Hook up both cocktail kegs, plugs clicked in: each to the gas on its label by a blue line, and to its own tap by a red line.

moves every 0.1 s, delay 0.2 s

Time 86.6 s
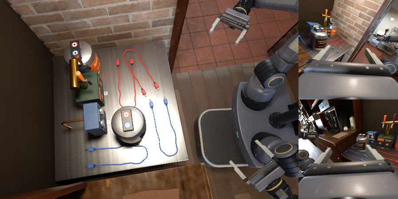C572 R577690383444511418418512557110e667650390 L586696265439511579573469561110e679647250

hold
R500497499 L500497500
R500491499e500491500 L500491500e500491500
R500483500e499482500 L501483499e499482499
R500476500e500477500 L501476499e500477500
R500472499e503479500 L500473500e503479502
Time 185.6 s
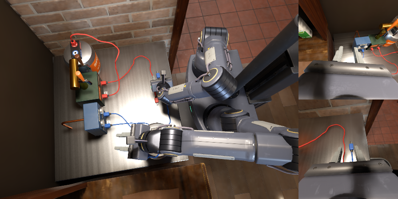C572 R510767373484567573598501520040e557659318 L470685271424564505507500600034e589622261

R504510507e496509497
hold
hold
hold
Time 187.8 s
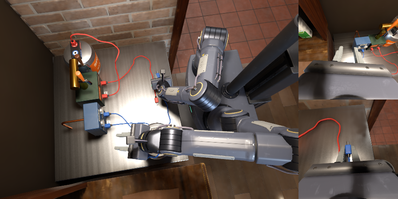C572 R510782381485567573598500520019e550676313 L470685271424564505507500600034e589623261

R501477500499501501500
R500463500496503503500
R498453502493505506500
R496448504490507508500
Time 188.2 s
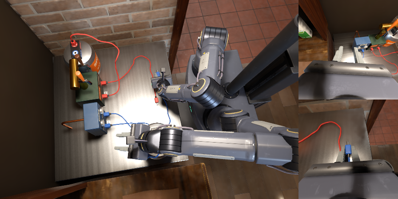C572 R510776381485568572598501519019e551671314 L470685271424564505507500600034e589623261

R494449506488508510500
R490451509486509511500e518448542
R485452511486509511500
R480455512486509510500
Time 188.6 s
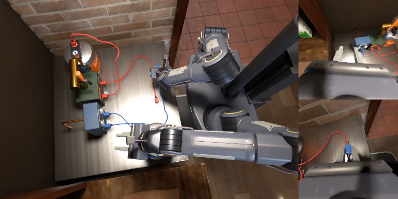C572 R507752383483578560598518505019e558642332 L470685271423564505507500600034e589623261

R476458513485509510500
R471462514485509510500
R467466513486509510500
R463469511485510509500
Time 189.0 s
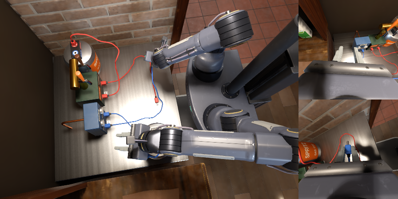C572 R499737387479586547595529490019e562628349 L470685271424564505507500600034e589622261

R461472509485509509500
R459475508484509509500
R459478506484509509500
R458481503484509508500e483499525
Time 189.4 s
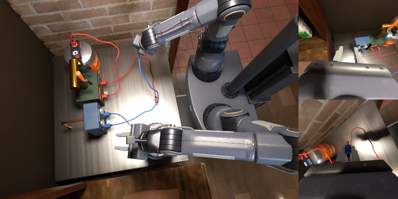C572 R483725391473591531588536470019e560621368 L470685271424564505507500600034e589622261

R459483501484509508500
R458484500484509508500
R459486500484509508500
R459487499484510507500
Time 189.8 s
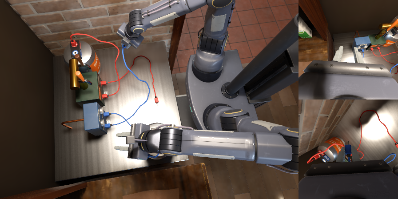C572 R465717392466593513579536450019e552620380 L470685271424564505507500600034e589623261

R459488497483510507500
R459490496483510507500
R459491496483510507500
R460493495484510507500
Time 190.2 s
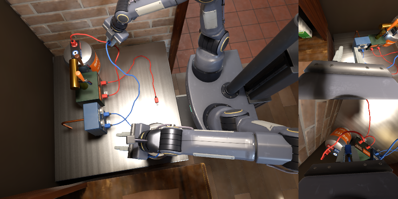C572 R447712391457590497567529432019e543622387 L470685271423564505507500600034e589623261

R459494495484510507500e474512504
R460496495484510506500
R460497495484510506500
R458500495484510506500
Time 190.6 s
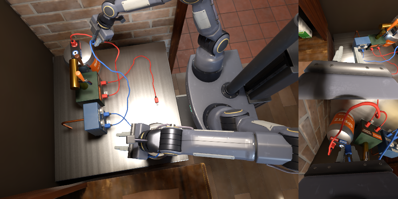C572 R430709389448584483554517417019e533627390 L470685271423564505507500600034e589622261

R454504495486510505500
R457510497490507504500
R465515499
R479517501498501501500
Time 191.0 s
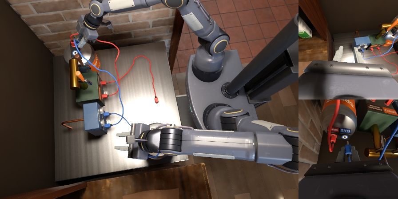C572 R409711387439575474540501408019e517637392 L470685271424564505507500600034e589622261

R490516500
R498509500
hold
hold
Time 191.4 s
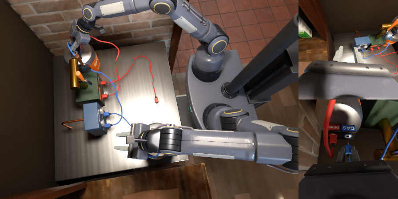C572 R402717387438574473539500408019e511643393 L470685271424564505507500600034e589622262

hold
hold
hold
hold
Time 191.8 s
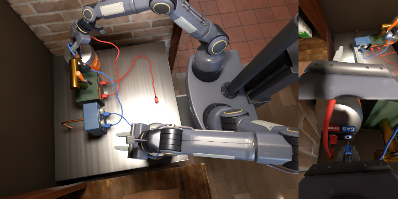C572 R402718387438574474539500408019e511643393 L470685271424564505507500600034e589622262

R502504500
R502509499499500500500
R501510499
R501507500
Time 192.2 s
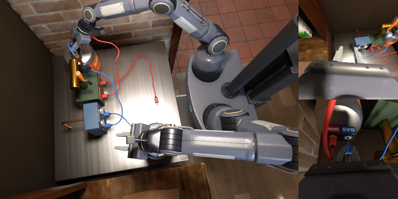C572 R403719387438574473539500408019e510643393 L470685271424564505507500600034e589622262

R501506501
R501506501
R501504500e498503497
hold
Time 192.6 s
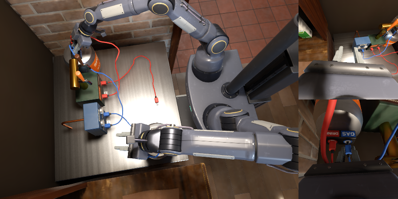C572 R403722387438574473539499408019e509645394 L470685271424564505507500600034e589622261

hold
R501501500
hold
R501503500
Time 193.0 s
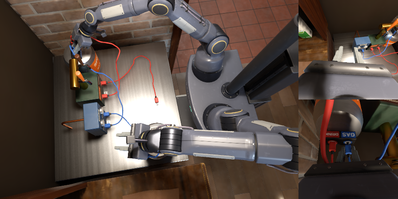C572 R403723387438574473539499408019e509645393 L470685271424564505507500600034e589623261

R501506500
R501510500
R501512500
R501511500
R501511500
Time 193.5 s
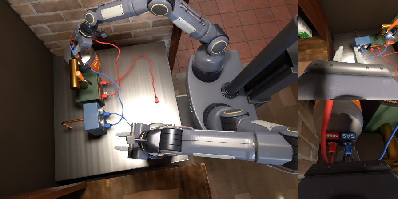C572 R403724387438574473539499408019e509646394 L470685271424564505507500600034e589623261

hold
hold
hold
R501504500
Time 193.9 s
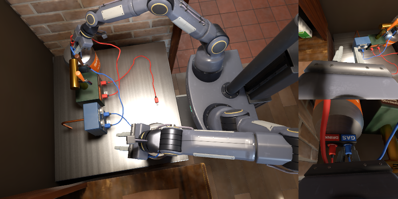C572 R403726387437573473539499408019e508646394 L470685271424564505507500600034e589623261

R501501500
R501500500
R501499500
hold
hold
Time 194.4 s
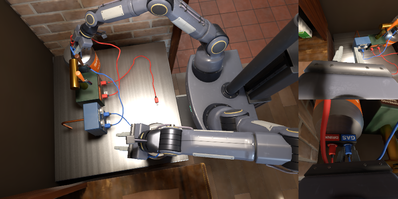C572 R403726387438574473539499408019e508646394 L470685271424564505507500600034e589623261

R501499500500500500515
R502500500
hold
hold
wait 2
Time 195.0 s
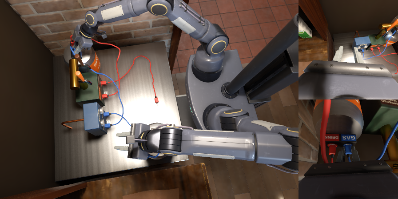C572 R403726387438574473539499408026e508646394 L470685271424564505507500600034e589623262

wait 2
R507491504
R515482506
R524470507498501500500
R531464505496502498500
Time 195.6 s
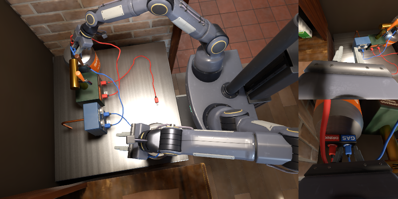C572 R404725388438574473539499408034e509645394 L470685271424564505507500600034e589623262

R538461503492504495500
R542465499488506492500
R543469497486507490500e534478504
R543473495485508489500e534481504
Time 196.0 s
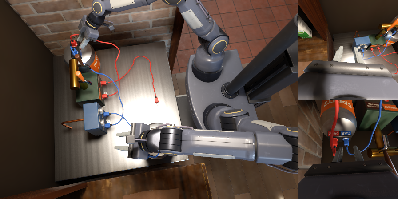C572 R416711390440574470536492407034e522634397 L470685271424564505507500600034e589623262

R544476494486508489500e534484506
R545478493486508488500
R546480491486508487500
R545482489487509487500
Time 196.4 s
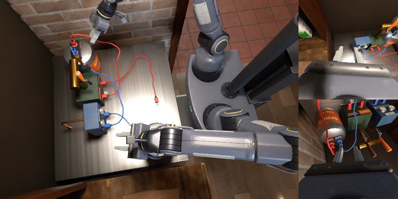C572 R434699388446575462523469408034e537625400 L470685271424564505507500600034e589623261

R545483487487509486500
R545484485487508486500
R544486484488508485500
R543488481489508485500
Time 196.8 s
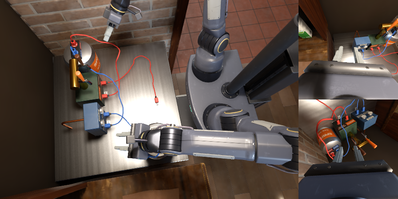C572 R454691383456576452501447415034e556621408 L470685271424564505507500600034e589623261

R543490478489509485500
R542491476490509485500
R540494473490509484500
R538496470490508484500
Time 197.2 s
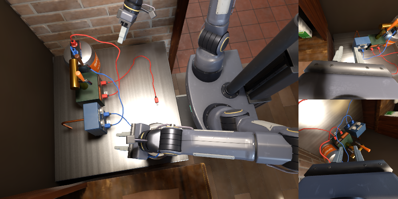C572 R470687376464576446482437424034e566622417 L470685271424564505507500600034e589623261

R536499467491508484500
R533501466491509484500
R530503464492509484500
R527506462492508484500
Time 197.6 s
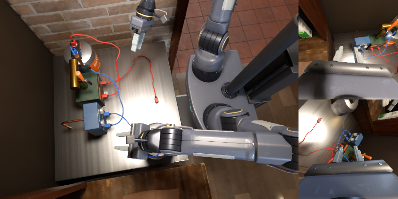C572 R487685362476575439456435438034e573626426 L470685271424564505507500600034e589623261

R524508460493508483500
R521511458493508483500
R518513458494508483500
R515515457494508483538
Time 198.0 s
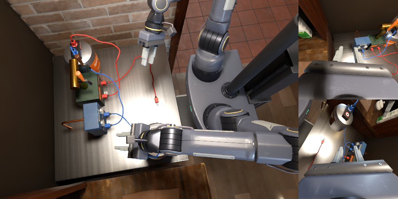C572 R497688348484573434436441450034e572625425 L470685271424564505507500600034e589623261

R513517457494508483500
R510519457495508482500
R508519458496508482500e476493457
R506521458497508482500
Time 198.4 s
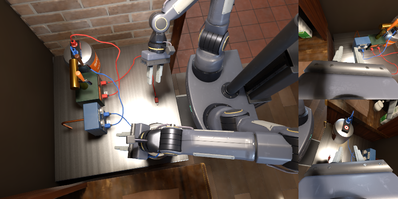C572 R503695330494570429418456464039e564621414 L470685271424564505507500600034e589623261

R504523458497507483500
R502526458497507482500
R501528460498507484500
R502530461499506486500
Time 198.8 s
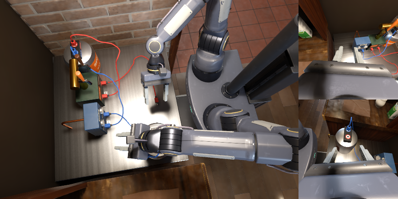C572 R505704312504567426406479475072e553619395 L470685271424564505507500600034e589622261

R502528467499504491500
R502526474500502495500
R502520483
R503515489
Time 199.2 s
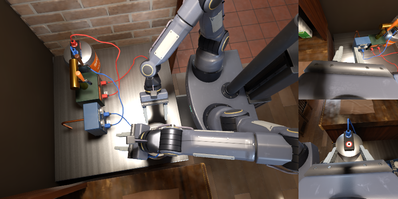C572 R506718294512565425401499484072e539625375 L470685271424564505507500600034e589622261

R502508495
R502503499
R501500502499500500500e501500497
R501499502e501500498
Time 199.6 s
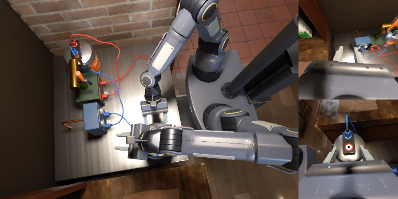C572 R507723290512565425401500484072e537627371 L470685271424564505507500600034e589622261

hold
hold
hold
R501505495
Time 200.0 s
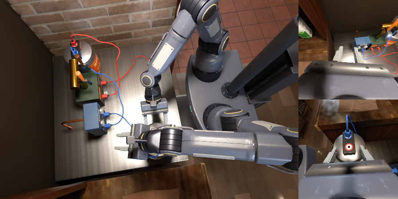C572 R507723290512564424401500484072e537627371 L470685271424564505507500600034e589622261

R501511489
R502516485
R503517486
R503516488
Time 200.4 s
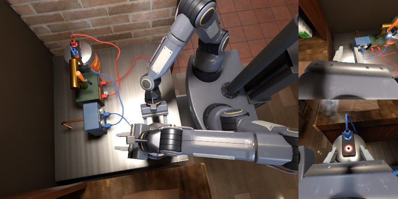C572 R507726287512564424401500483072e535629368 L470685271424564505507500600034e589622261

R502513490
R502506495
hold
R501499501
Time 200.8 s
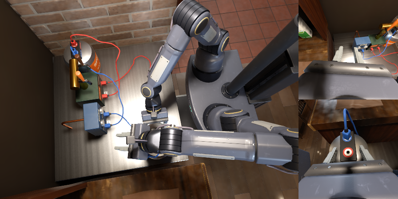C572 R508733281513564424401500484072e531633363 L470685271424564505507500600034e589622261

R501500501500500500460
R501500501500500500460
R501499501500500500460
hold
R501499501500500500460
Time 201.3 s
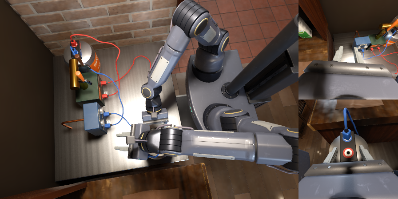C572 R508733281512564424401500484056e531633362 L470685271424564505507500600034e589622261

R501499501500500500490
R501499501500500500490
R501499501500500500490
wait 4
R495497505
R489495508
R480494514
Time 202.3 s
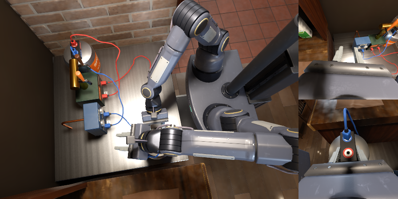C572 R508733281513564425401500483048e531633362 L470685271424564505507500600034e589622261

R471494518
R465495521
R462496523
R465494521499503501500
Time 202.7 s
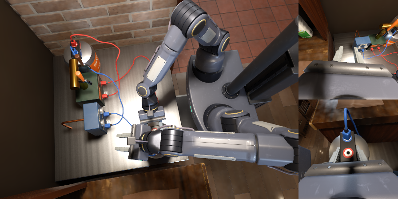C572 R503732285517564425402502480048e528634364 L470685270423564505507500600034e589622261

R466494520
R464494521e493503505
R467493520
R468494520
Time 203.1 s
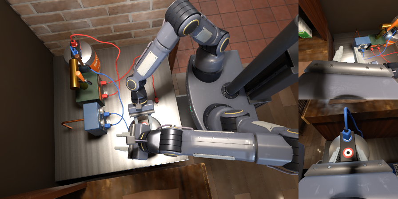C572 R492733291515565425402501480048e524636366 L470685271423564505507500600034e589622261

R474493516
R479493513
R480493512
R488492508
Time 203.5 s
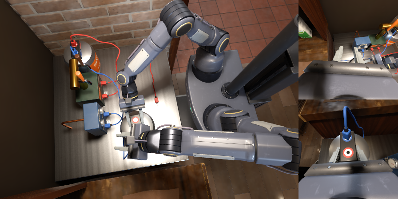C572 R483733297516564425402501480048e521638366 L470685271424564505507500600034e589622261

hold
hold
hold
R498495503499501500516
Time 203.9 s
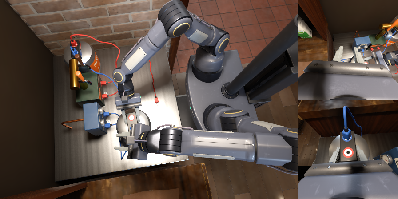C572 R479733299514565425402500481048e520639367 L470685271424564505507500600034e589622261

R500498501500500500500
R501499501
hold
hold
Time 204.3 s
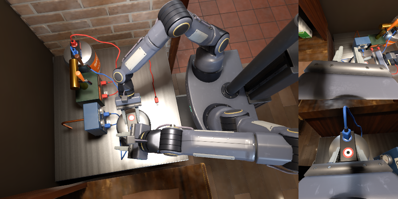C572 R479733299514565425402500481055e520639367 L470685271423564505507500600034e589622262

hold
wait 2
R499492509
R498484519
R498474530
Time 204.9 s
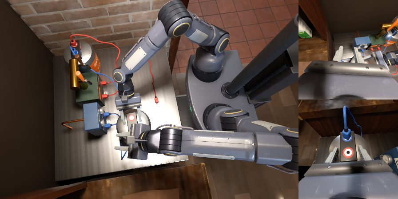C572 R479733299514565425402500481064e520639367 L470685271424564505507500600034e589622261

R502471537500500500476
R510485543500501501500
R520506547501503502500
R525523544502504502500e507493520
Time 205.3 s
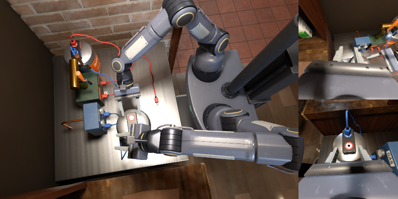C572 R478724309514565425402500482064e524634375 L470685271424564505507500600034e589622261

R527532541502504502500e501498516
R528537536502502501500e493504512
R529539534
R529541530501498499500
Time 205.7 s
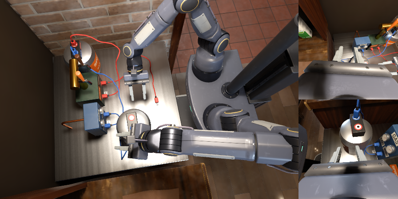C572 R488733329508567426401497487040e526631386 L470685271424564505507500600034e589622261

R529544527500497498500
R527547522500496498500
R525547517500496499500
R520542509e468533499
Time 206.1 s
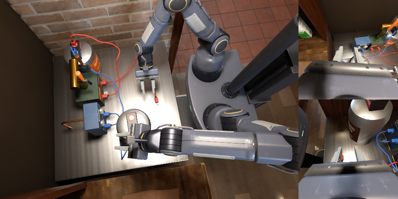C572 R498749340510567426401498485040e519636389 L470685271424564505507500600034e589623261

R515536503
R510528498
R506521496
R502511498
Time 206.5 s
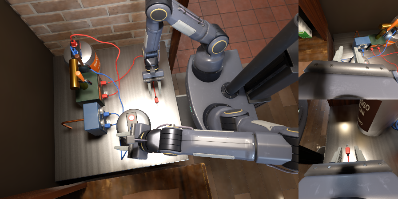C572 R507768345513567427402499482040e503652390 L470685271424564505507500600034e589623261

R501503499
hold
hold
hold
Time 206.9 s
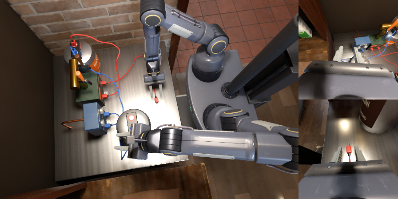C572 R508773344513567427402499482040e501655389 L470685271424564505507500600034e589623261

R500506499501500500500
R500513497
R501517495501500499500
R501517494
R502515494501500500500
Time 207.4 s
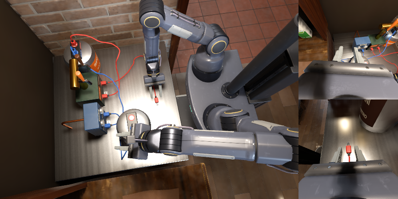C572 R508776343513568427402500482040e499659388 L470685271424564505507500600034e589623261

R502511496
R501505498
hold
R501500500
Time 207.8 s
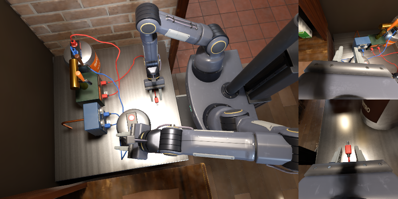C572 R508782341514568428402501482040e496664386 L470685271424564505507500600034e589623261

R501500500500500500460
hold
hold
hold
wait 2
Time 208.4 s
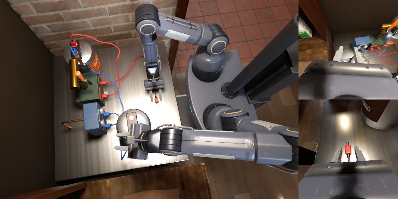C572 R508782340514568428402501482040e496664386 L470685271424564505507500600034e589623261

hold
hold
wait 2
R500489501
R499477502500499502500
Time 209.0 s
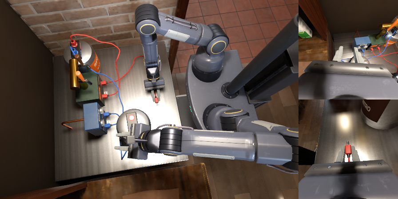C572 R508782340514568428402501482019e496664386 L470685271424564505507500600034e589623261

R497467502499496507500e519467501
R496464501499493511500
R495465500498491515500
R495470499498490516500
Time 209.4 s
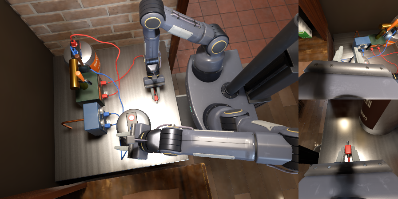C572 R507770341511569428403492477019e503652387 L470685271423564505507500600034e589622261

R495471498499490517500
R494472497500490517500
R494473497500490516500
R493472497501489517500
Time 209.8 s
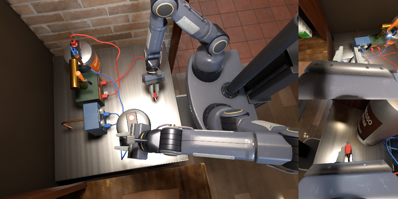C572 R505760340506570428411472465019e511643390 L470685271424564505507500600034e589622261

R493473497502490517500
R493474495502490517500
R493475495502490516500
R493475495502489516500
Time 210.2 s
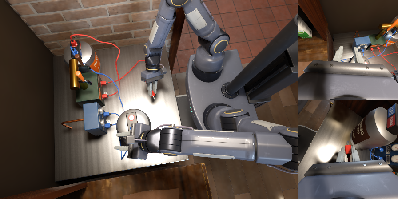C572 R501748339499572430426452452019e522633393 L470685271424564505507500600034e589622261

R492475494503489516500
R492476493504490516500
R492477493504490516500
R493478493504490516500
